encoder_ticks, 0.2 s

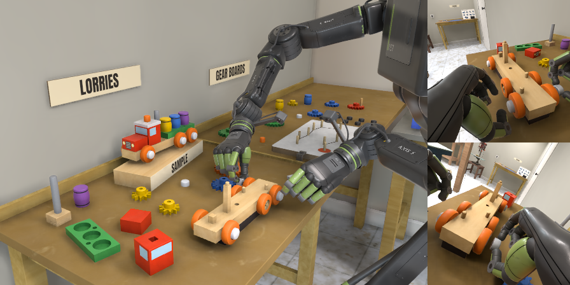R joints 75 10 -119 71 30 11 65, 474 142 831, -6 47 -88, 40 82 41, 8, tips 18 30 107, 18 62 109, 6 45 63, -11 42 56, -22 42 51. L joints 1 41 -59 128 -43 -94 129, 366 207 841, 63 -11 -77, -50 -82 -29, 15, tips 17 -25 106, 17 -68 108, 6 -43 74, -10 -40 66, -22 -39 59. Torso joints 456. Base. Camera 471 1007 1244, 7 -94 -34, -100 -7 1
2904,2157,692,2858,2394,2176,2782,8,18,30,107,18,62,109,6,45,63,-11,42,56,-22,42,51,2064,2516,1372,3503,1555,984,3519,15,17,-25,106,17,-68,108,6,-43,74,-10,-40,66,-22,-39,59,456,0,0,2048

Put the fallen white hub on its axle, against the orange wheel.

2901,2160,696,2860,2393,2173,2779,0,18,33,105,19,56,106,6,45,63,-11,43,56,-22,41,51,2070,2488,1355,3450,1506,982,3516,16,17,-26,106,17,-68,108,6,-43,74,-10,-40,65,-21,-39,59,456,0,0,2048
